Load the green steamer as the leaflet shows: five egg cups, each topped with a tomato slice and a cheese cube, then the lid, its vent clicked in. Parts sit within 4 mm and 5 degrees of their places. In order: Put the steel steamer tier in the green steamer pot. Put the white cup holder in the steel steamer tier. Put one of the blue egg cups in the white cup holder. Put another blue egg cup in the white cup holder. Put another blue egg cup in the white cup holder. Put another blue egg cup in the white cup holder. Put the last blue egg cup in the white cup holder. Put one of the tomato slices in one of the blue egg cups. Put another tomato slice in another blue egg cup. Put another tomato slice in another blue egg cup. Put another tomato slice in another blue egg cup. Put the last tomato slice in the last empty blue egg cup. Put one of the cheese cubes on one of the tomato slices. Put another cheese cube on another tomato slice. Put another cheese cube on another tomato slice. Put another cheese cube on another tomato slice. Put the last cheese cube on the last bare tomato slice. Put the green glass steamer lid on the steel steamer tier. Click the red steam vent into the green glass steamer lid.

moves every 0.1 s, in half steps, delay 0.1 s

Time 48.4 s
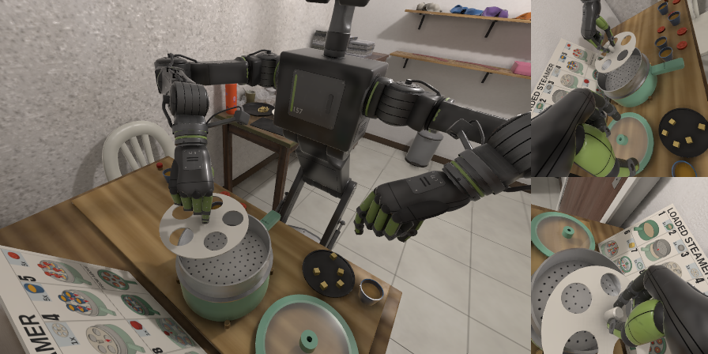C536 R477591339500600500523500403004t515533624i515561625m507545563r490542556l478542551e438549432 L556579322500600500599500488039t515490624i515416625m506457574r490460566l479461559e645547349

R535500480498492500500
R514498495
hold
R498496504
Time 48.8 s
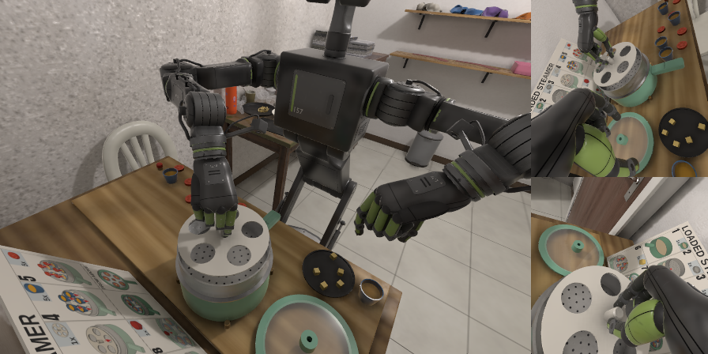C536 R486592333500600500529500404004t515533624i515561625m507545563r490542556l478542551e444549424 L556579322500600500599500488039t515490624i515416625m506457574r490460566l479461559e645547349

hold
R500498502
R502508502
R500520502500498500500
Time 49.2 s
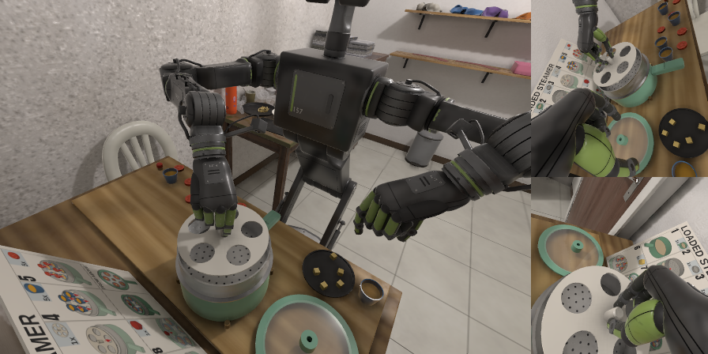C536 R486592333500600499529500404004t515533624i515561625m507545563r490542556l478542551e444550424 L556579322500600500599500488039t515490624i515416625m506457574r490460566l479461559e645547349

R500532502e502512498
R500542502
R500542504
R500536504
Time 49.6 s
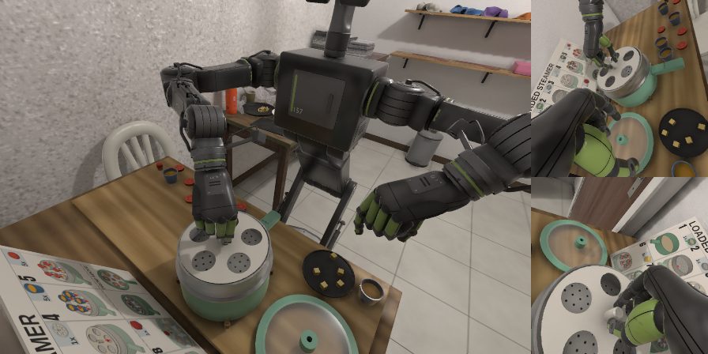C536 R486599332500600500530500405004t515533624i515561625m507545563r490542556l478542551e444553424 L556579322500600500599500488039t515490624i515416625m506457574r490460566l479461559e645547349

R500526504
R500516502500500500500t501510497i501491497
Rt500503499i500497499
R500500504t500499500i500501500
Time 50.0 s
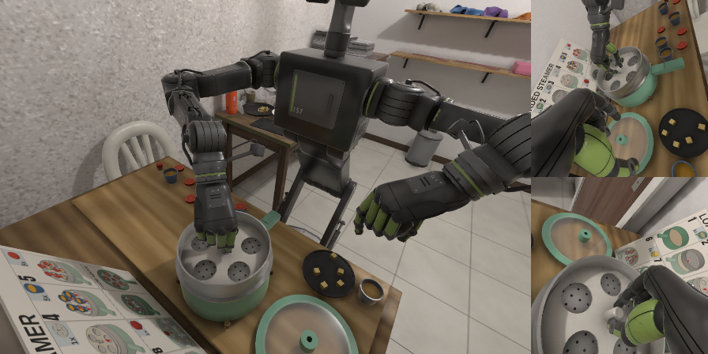C536 R486606333500600500530500405005t515533624i515561625m507545563r490542556l478542551e444556424 L556579322500600500599500488039t515490624i515416625m506457574r490460566l479461559e645547349

Rt500497500i500503500
Rt500495500i500505500
Rt500494500i500506500m500499505r500500503l501498503
Rt500496500m500499504r500499504l500499503
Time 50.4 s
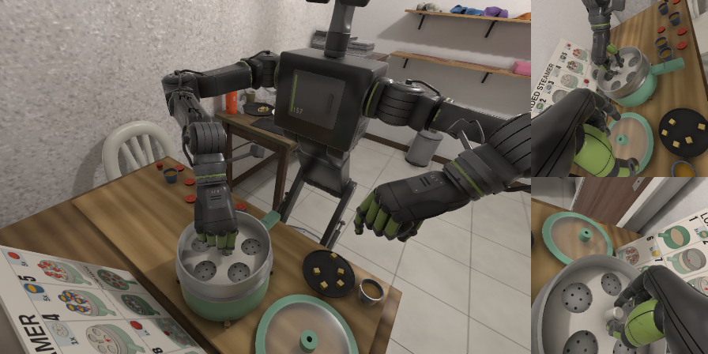C536 R486606333500600500530500405009t515530624i515564625m507545563r490542556l478542551e444556425 L556579322500600500599500488039t515490624i515416625m506457574r490460566l479461559e645547349

Ri500502500m500498507r500498507l501498505
Rm499500506r500500504l500499503
Rm499500503r500500504
Rm500500502l500500502
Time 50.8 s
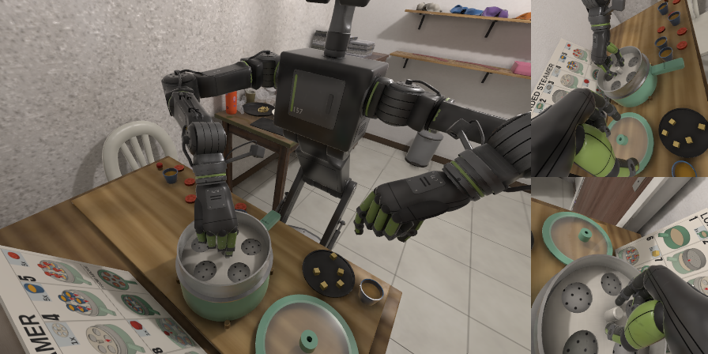C536 R486606333500600500530500405015t515526624i515568626m506543571r490541562l478540556e444556425 L556579322500600500599500488039t515490624i515416625m506457574r490460566l479461559e645547349

Rm500500502r500500502
Rr500500502
R500494502m500501502l501500502
R500480502r500499501
R500466508t500497500i499502500
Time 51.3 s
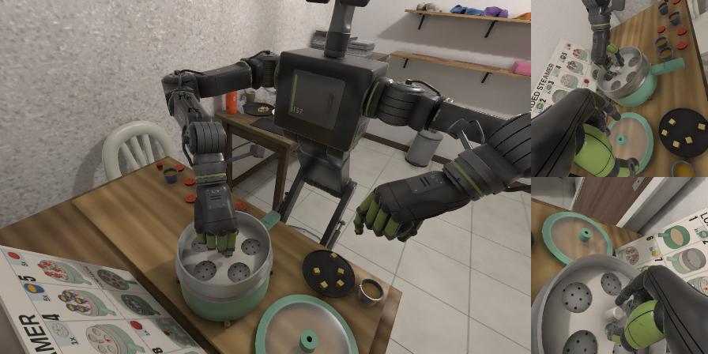C536 R486606333500600500530500405015t515526624i515568626m506543573r490541565l478540558e444556424 L556579322500600500599500488039t515490624i515416625m506457574r490460566l479461559e645547349

R502458536500494500500m500500501
R505460568500488500500t500494500i500505500
R506474592500482500500t500494500i500505500e459486556
R507490606500480500500i500505500e457494568
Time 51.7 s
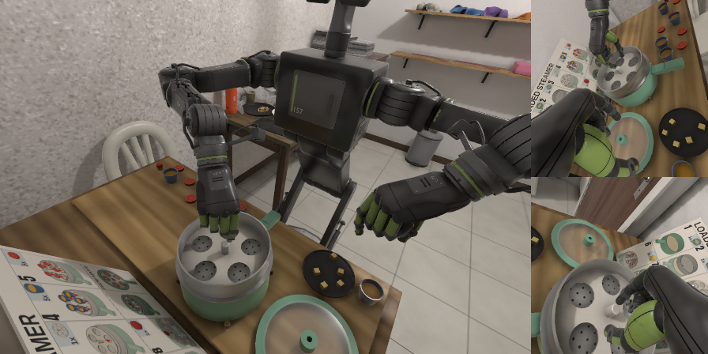C536 R487598340500600500534500406019t515523624i515571626m506543574r490540566l479540559e440553429 L556579321500600500599500488039t515490624i515416625m506457574r490460566l479461559e645547349

R509498611502480498500t500493500i500507500e460502572
R509504609502478498500t500496500i500504500e464506574
R509524603502476500500t500493500i500507500e473516569
R508548590502474500500i500504500e479526563
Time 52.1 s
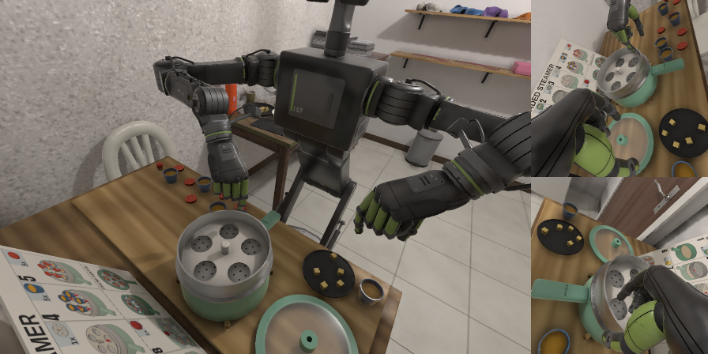C536 R488597363500600499548499413030t515515624i515579626m506543574r490540566l479540559e431552446 L556579322500600500599500488039t515490624i515416625m506457574r490460566l479461559e645547349

R503570554500474498500t501496500i500504500
R501590524502478498500
R502574508502484500500
R502546504500490500500t500499500
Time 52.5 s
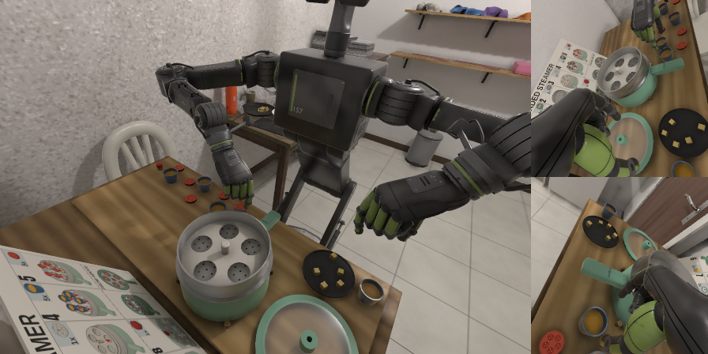C536 R490612375500600500564500423037t515511624i515583626m506543574r490540566l479540559e429560455 L556579322500600500599500488039t515490624i515416625m506457574r490460566l479461559e644547349

R500522504
hold
hold
hold
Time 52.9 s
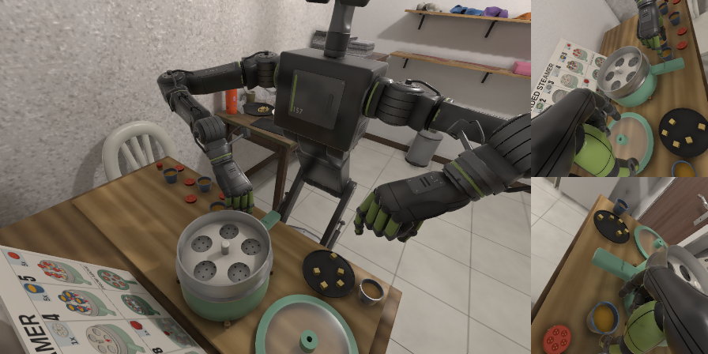C536 R490619376500600500567500426038t515510624i515583626m506543574r490540566l479540559e430564455 L556579322500600500599500488039t515490624i515416625m506457574r490460566l479461559e645547349

R500508500
R500520500
R500528502
R500530502
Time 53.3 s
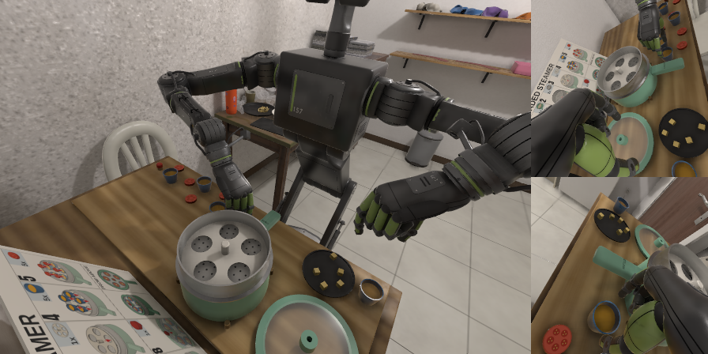C536 R490621375500600500567500426038t515510624i515583626m506543574r490540566l479540559e430565455 L556579322500600500599500488039t515490624i515416625m506457574r490460566l479461559e644547349

R500528502
R500520504
R500510504
hold
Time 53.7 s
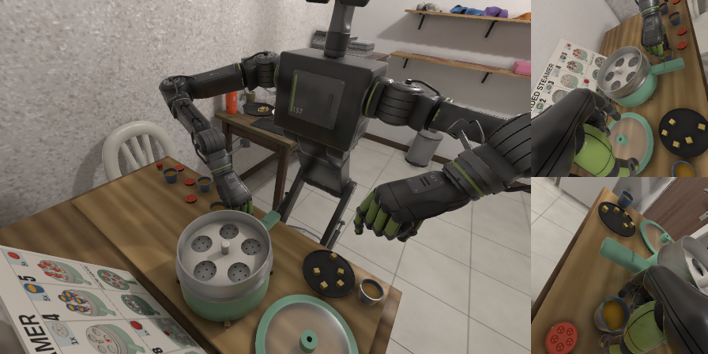C536 R490627375500600500567500426038t515510624i515583626m506543574r490540566l479540559e431568455 L556579322500600500599500488039t515490624i515416625m506457574r490460566l479461559e644547349

hold
Rt500505500i500496500
hold
Rt500505500i500496500
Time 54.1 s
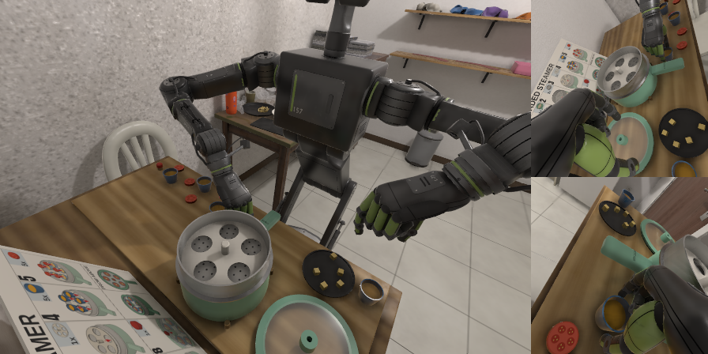C536 R490628375500600500567500426035t515512624i515581626m506543574r490540566l479540559e431569455 L556579322500600500599500488039t515490624i515416625m506457574r490460566l479461559e644547349

R500498502t500504500i500495500
Rt500504500i500495500
Ri500494500
Rt500499500i500498500
Rt500504500i500494499m500500499
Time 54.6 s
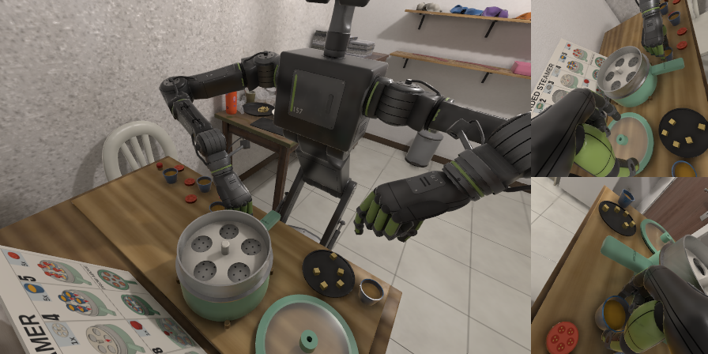C536 R490628375500600500567500426028t515516624i515576626m506543574r490540566l479540559e431569455 L556579322500600500599500488039t515490624i515416625m506457574r490460566l479461559e644547349

Rt500509499i501491498m500500497r500500497l500500498
Rt501513498i502488498
Rm500500497r500500497l501500497
Rt501513498i501488498m500500497r500500497
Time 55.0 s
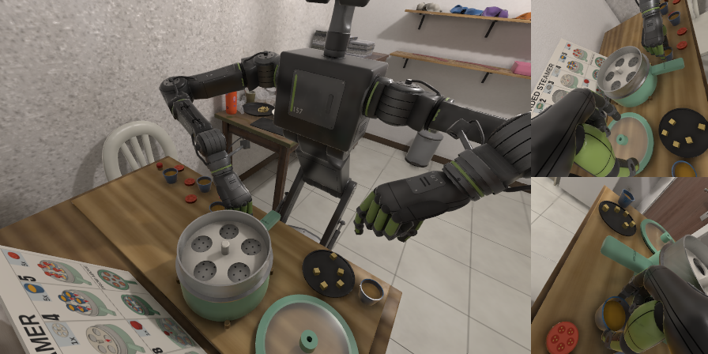C536 R490628375500600500567500426027t515517624i515574625m506543572r490540564l479540558e431569455 L556579322500600500599500488039t515490624i515416625m506457574r490460566l479461559e644547349

Rm500500497l501501498
Rm500500497r500500497l500500498
hold
R500494502m500500497r500501497l500500498
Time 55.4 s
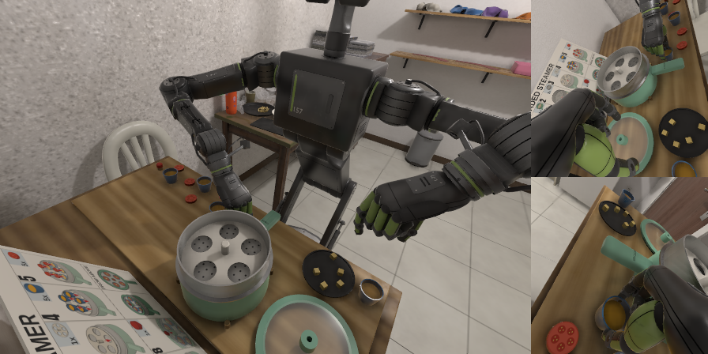C536 R490628375500600500567500426027t515517624i515575625m506544568r490540561l479540555e431569455 L556579322500600500599500488039t515490624i515416625m506457574r490460566l479461559e644547349

R500484502500498500500
R500468502500496500500m500500497r500501497l500501498
R500442502500494502500e494466494
R500418502500492500500e492454494
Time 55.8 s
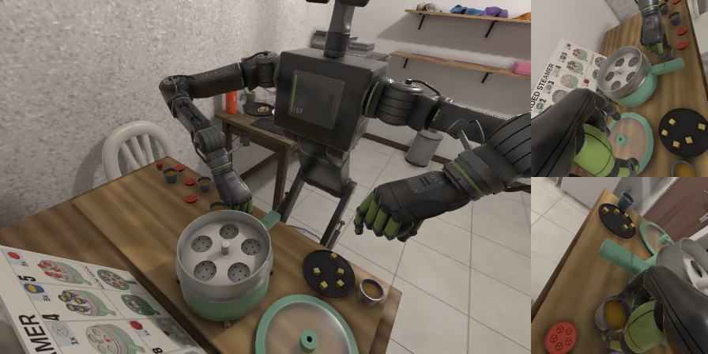C536 R490625375500600500568500427027t515517624i515575625m506544565r490541558l478540553e430567455 L556579322500600500599500488039t515490624i515416625m506457574r490460566l479461559e644547349

R500406502500490500500m500501498r500501499l500501499
R500406500500488500500
R499408486500484500500
R496416466500480500500
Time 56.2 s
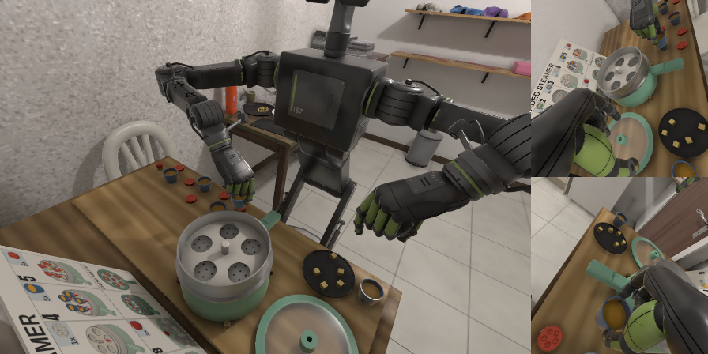C536 R490606375500600500573500432027t515517624i515575625m506544563r490542556l478542552e429557453 L556579322500600500599500488039t515490624i515416625m506457574r490460566l479461559e645547349

R493444438502474500500
R490476415502472500500
R490496411500472500500
R490504417498474500500e550504418
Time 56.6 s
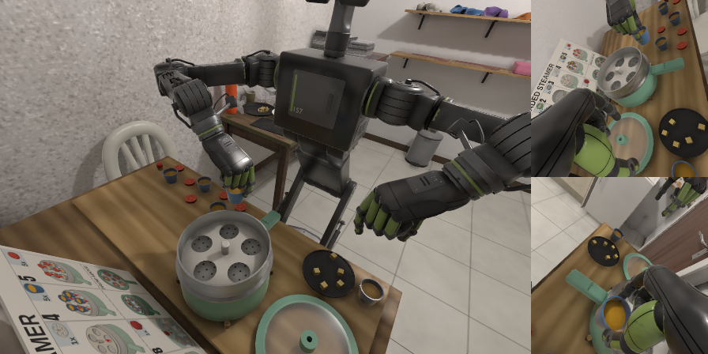C536 R488593362500600501585501447027t515517624i515575625m506545562r490542556l478542551e434554440 L556579322500600500599500488039t515490624i515416625m506457574r490460566l479461559e644547349

R491504441498480502500e541498440
R494502466498488502500e530500459
R497500486e515500481
hold
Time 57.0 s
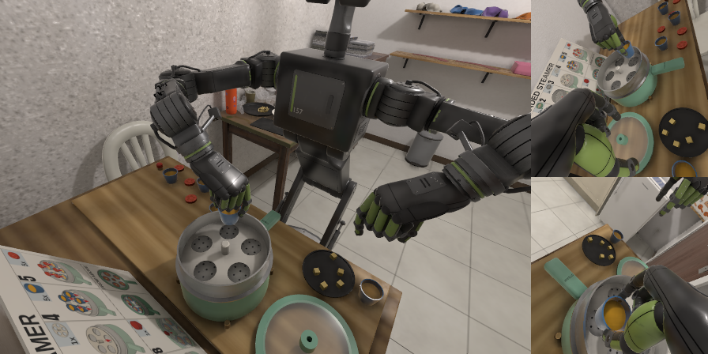C536 R487595348500600501592500461027t515517624i515575625m506545562r490542556l478542551e443554426 L556579321500600500599500488039t515490624i515416625m506457574r490460566l479461559e645547349

R498498504500500500500
hold
hold
R500514502
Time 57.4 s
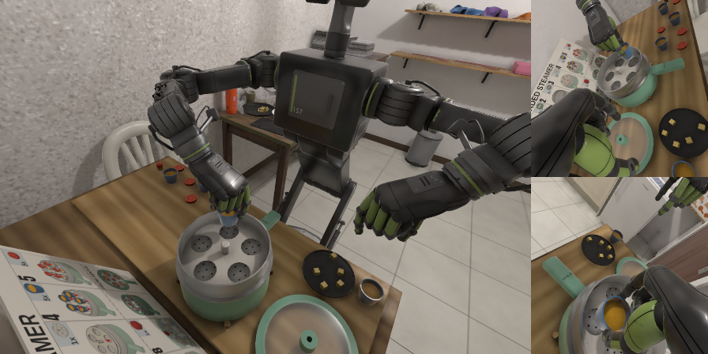C536 R486595347500600501592500461027t515517624i515575625m506545562r490542556l478542551e443554425 L556579322500600500599500488039t515490624i515416625m506457574r490460566l479461559e645547349

R500532502498500500500
R500546502
R498548502
R498540504
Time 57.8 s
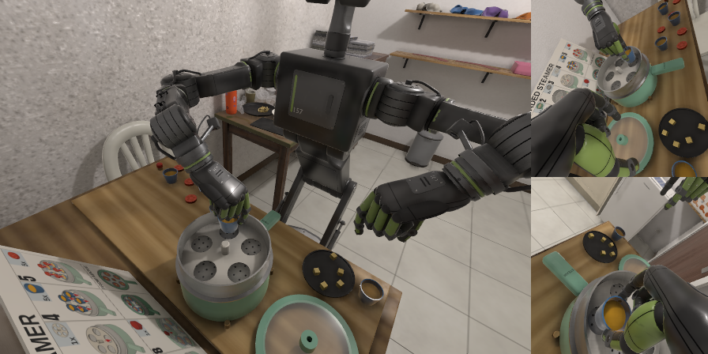C536 R487601347500600500592500461027t515517624i515575625m506545562r490542556l478542551e443558426 L556579322500600500599500488039t515490624i515416625m506457574r490460566l479461559e645547349

R500526504t501509499i501491499r500501500
Rt500503500i500497500
R500500502t500499500i500501500r500499500
Rt500497500i500503500r500499500
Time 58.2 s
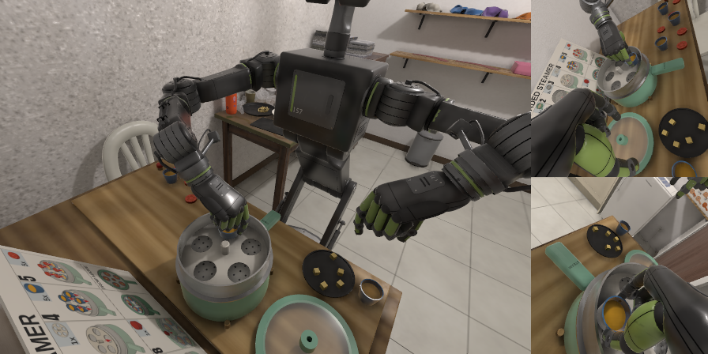C536 R486608347500600500592500461028t515517624i515575626m506545562r490543556l478542551e444561426 L556579322500600500599500488039t515490624i515416625m506457574r490460566l479461559e644547349

Rt500495500i500505500
R500498504t500494500i500506500m500499505r500500503l501498502
Rt500497500i500504500m500498507r500499504l500499503
Rm500498508r500499507l501498506
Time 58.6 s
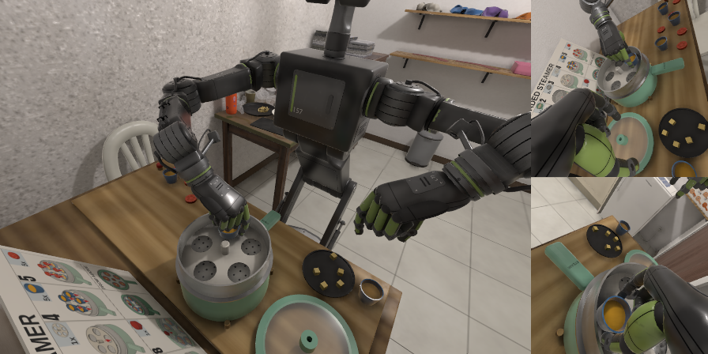C536 R486608347500600500592500461035t515512624i515580626m506544563r490542557l478541552e444561426 L556579322500600500599500488039t515490624i515416625m506457574r490460566l479461559e645547349

Rm500500506
Rm500501505r500500504l500500503
Rl500500502
Rr500500502l500500502
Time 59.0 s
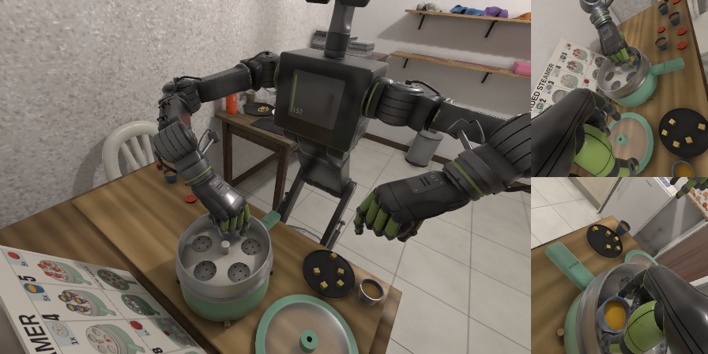C536 R486608347500600500592500461036t515511624i515582626m506543573r490540564l479539558e444561426 L556579322500600500599500488039t515490624i515416625m506457574r490460566l479461559e645547349

hold
R500494502
R500482502
R498466506
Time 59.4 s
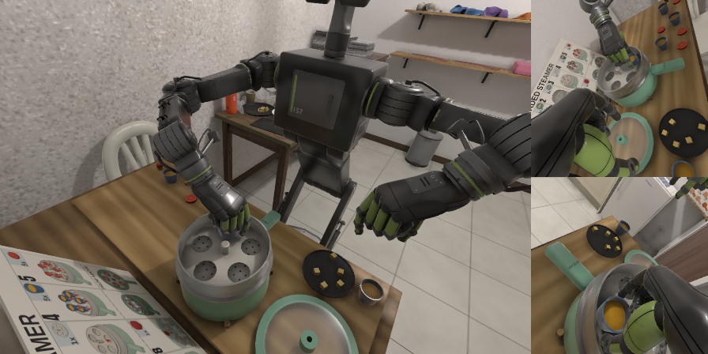C536 R486607347500600500592500461036t515511624i515582626m506543574r490540566l479539559e444561426 L556579322500600500599500488039t515490624i515416625m506457574r490460566l479461559e644547349

R493450526500504500500e481472519
R484444549500510500500i500501500e464466542
R472462575500516500500
R465488594500520500500t500499500
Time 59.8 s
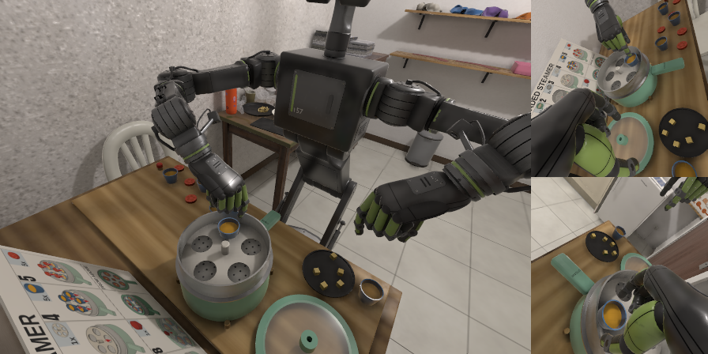C536 R484597354499600500590500456037t515511624i515582626m506543574r490540566l479539559e439556431 L556579322500600500599500488039t515490624i515416625m506457574r490460566l479461559e645547349

R461500600500520498500
R463506598500522498500i500501500
R468528587500524500500t500499500e471504603
R474552573502526500500
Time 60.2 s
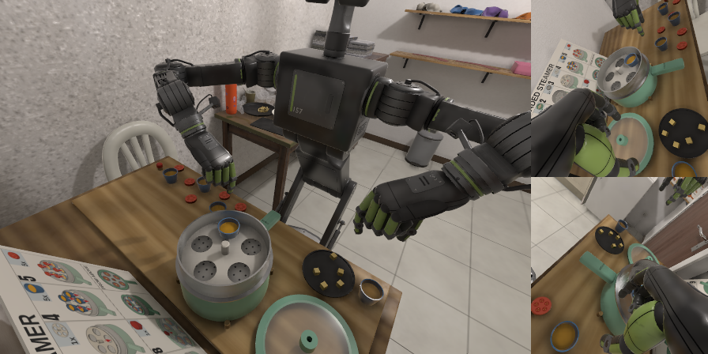C536 R476598375500600499581500442038t515510624i515583626m506543574r490540566l479539559e429556454 L556579322500600500599500488039t515490624i515416625m506457574r490460566l479461559e645547349

R484574545502524498500
R493584518500520498500
R498570504500514500500
R500544500500508500500
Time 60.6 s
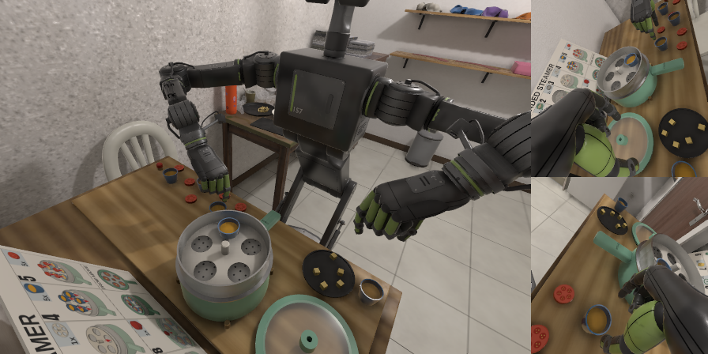C536 R473615383500600500570500429038t515510624i515584626m506543574r490540566l479539559e427561468 L556579322500600500599500488039t515490624i515416625m506457574r490460566l479461559e644547349

R502520502500504500500
hold
hold
hold
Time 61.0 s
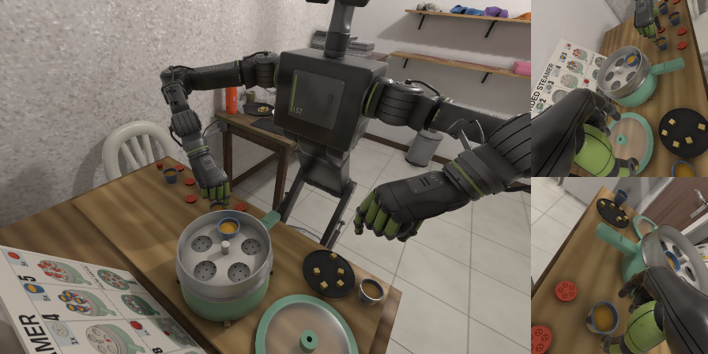C536 R473619383500600500568500427038t515510624i515584626m506543574r490540566l479539559e427564469 L556579322500600500599500488039t515490624i515416625m506457574r490460566l479461559e644547349

R500508502
R500520500
R500528500
R500532502e502508496
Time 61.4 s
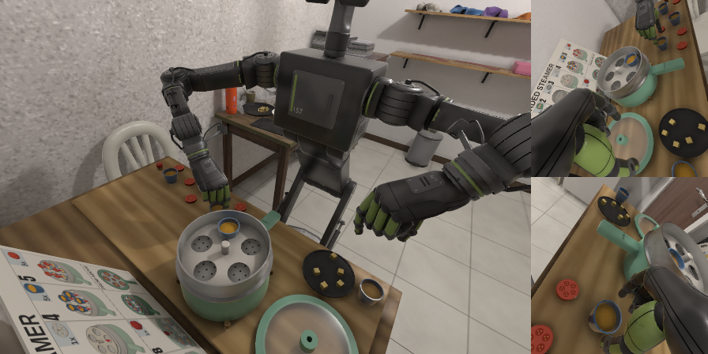C536 R473622382500600500568500427038t515510624i515584626m506543574r490540566l479539559e427565469 L556579322500600500599500488039t515490624i515416625m506457574r490460566l479461559e644547349

R500530504
R500520502
R502510502
R500502502
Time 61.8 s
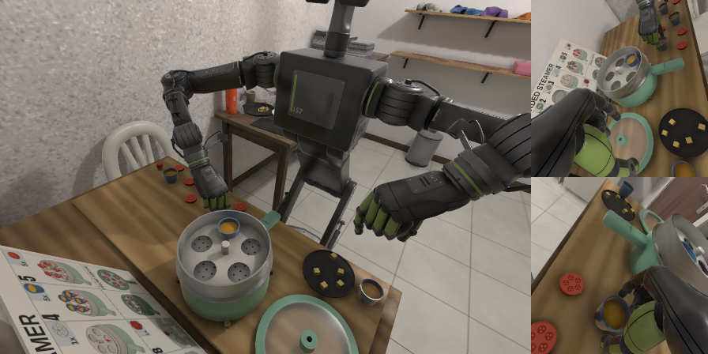C536 R473628383500600500568500427038t515510624i515584626m506543574r490540566l479539559e428567468 L556579322500600500599500488039t515490624i515416625m506457574r490460566l479461559e644547349

hold
Rt500505500i500495500
hold
hold
Rt500504500i500495500
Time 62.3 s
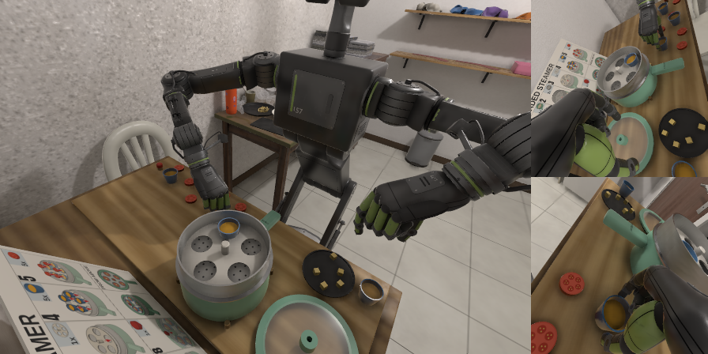C536 R473628382500600500568500427033t515513624i515580626m506543574r490540566l479539559e428567468 L556579322500600500599500488039t515490624i515416625m506457574r490460566l479461559e644547349

Ri500495500
Rt500503500i500494500
Rt500500499i500498500
Rt501505499i501495499m500500499l500500499
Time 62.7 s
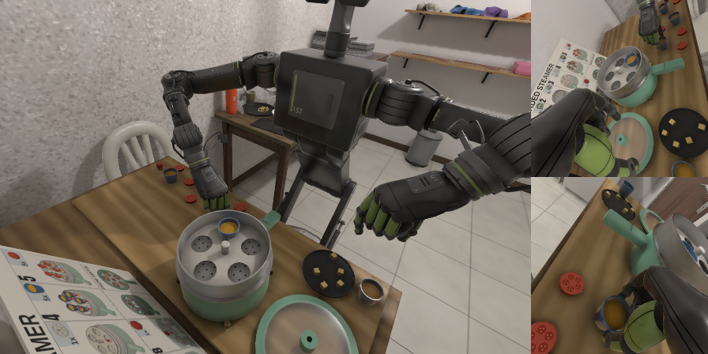C536 R473628382500600500568500427029t515516625i515576626m506543574r490540566l479539559e428567468 L556579322500600500599500488039t515490624i515416625m506457574r490460566l479461559e644547349

Rt500510499i501491498m500500497r500500497l500500497
Rt501512499i502489498l501500497
Rm500500497r500500497
Rt501512498i501488498m500500497r500500497l501501498
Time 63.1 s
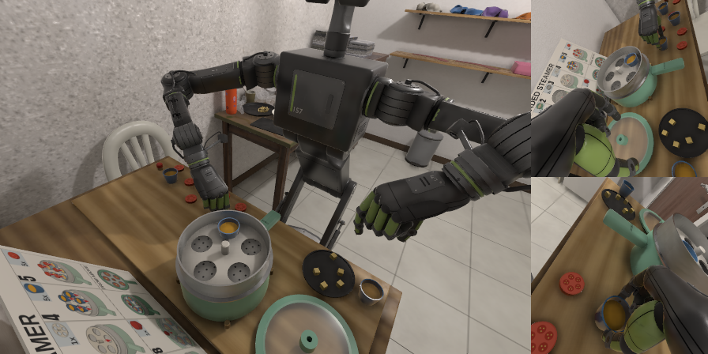C536 R473628383500600500568500427027t515517624i515575625m507544572r490540564l479539557e428567468 L556579322500600500599500488039t515490624i515416625m506457574r490460566l479461559e644547349

Rm500500497l501501498
Rm500500497r500500497l500500498
Rm500500497r500500497l500500498
R500494502
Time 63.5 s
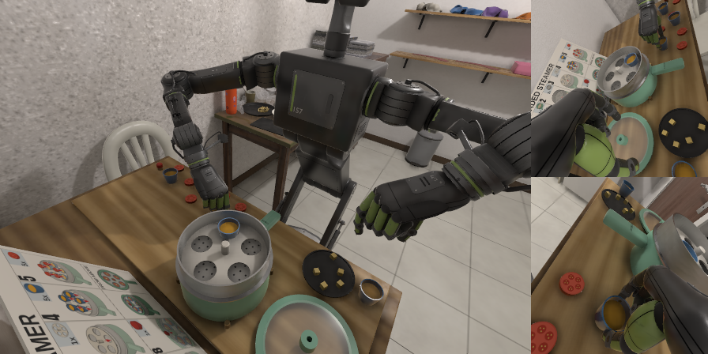C536 R473628383500600500568500427027t515517624i515575625m507544568r491540561l479540555e428567468 L556579322500600500599500488039t515490624i515416625m506457574r490460566l479461559e644547349

R500480502m500500497r499501497l500501498
R500460502
R502430502
R502404502m500501498r500501499l500501499
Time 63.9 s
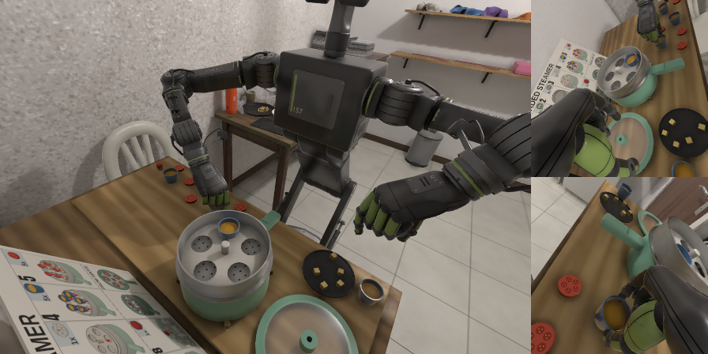C536 R473624382500600500568500427027t515517624i515575625m507544565r490541557l479541552e427565468 L556579322500600500599500488039t515490624i515416625m506457574r490460566l479461559e644547349

R500394500
R500394492e497452484
R504408466r500501499e502458456
R505428436e509470430
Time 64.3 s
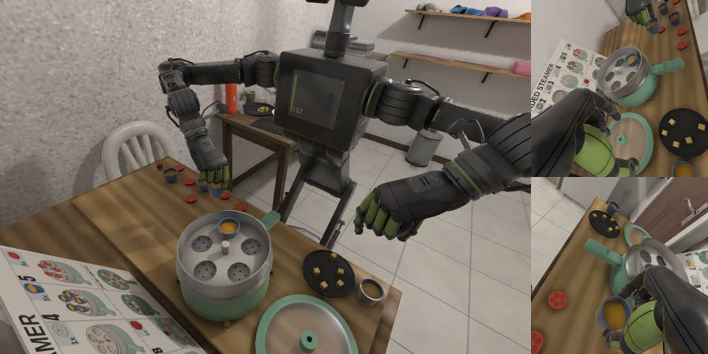C536 R473602382500600500568500427027t515517624i515575625m507545563r490542556l478542551e426556468 L556579322500600500599500488039t515490624i515416625m506457574r490460566l479461559e645547349

R508462412e518486413
R509486398e527494405
R509500392e537500400 Le500500502
R509504394e545504402
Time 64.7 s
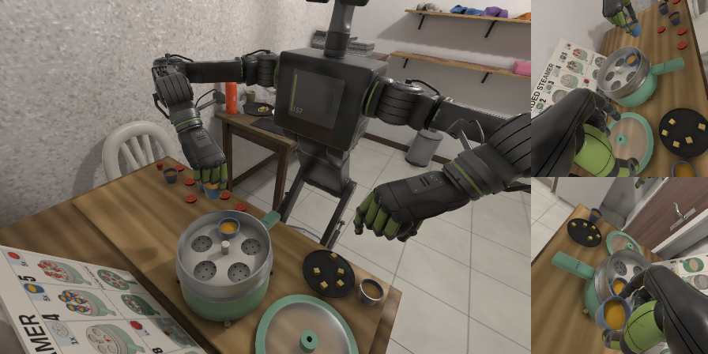C536 R475592363500600500569500427027t515517624i515575625m507545563r490542556l478542551e430552449 L556579322500600500599500488039t515490624i515416625m506457574r490460566l479461559e644547349

R507502394e553500404
R507506394498502502500e563498403
R507504394
R505504402
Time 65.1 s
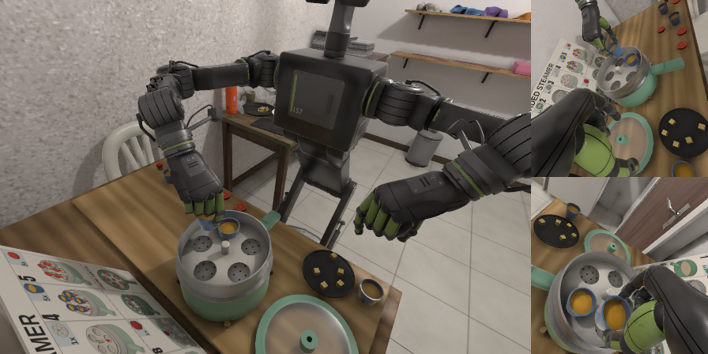C536 R476593339501600501568500427027t515517624i515575625m507545563r490542556l478542551e441552428 L556579322500600500599500488039t515490624i515416625m506457574r490460566l479461559e645547349

R504504426
R502502454
R499498480
hold
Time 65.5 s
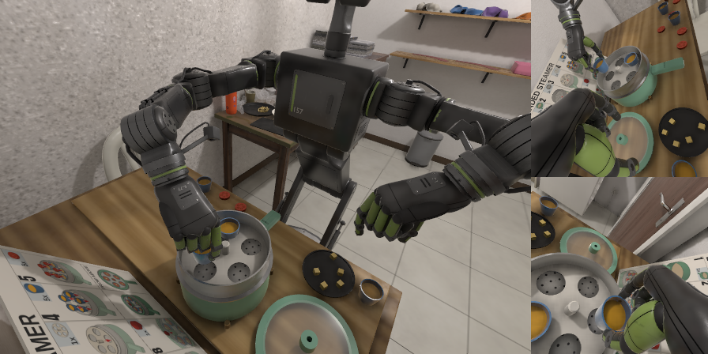C536 R478595322500600501568500427027t515517624i515575625m507545563r490542556l478542551e456552412 L556579321500600500599500488039t515490624i515416625m506457574r490460566l479461559e645547349

R498498504
hold
hold
hold
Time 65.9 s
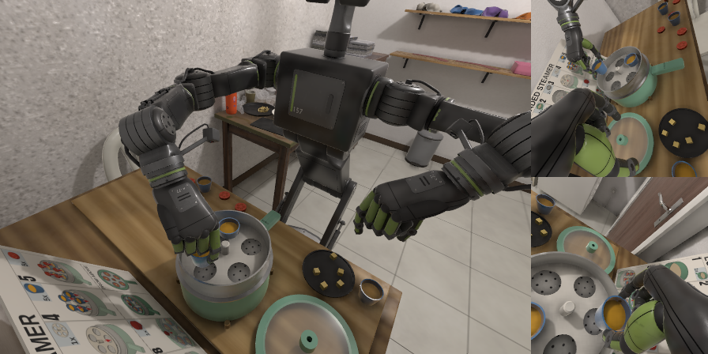C536 R477594321500600500568500427027t515517624i515575625m507545563r490542556l478542551e457551412 L556579322500600500599500488039t515490624i515416625m506457574r490460566l479461559e645547349

R502508504
R502520504
R500532504
R500540504
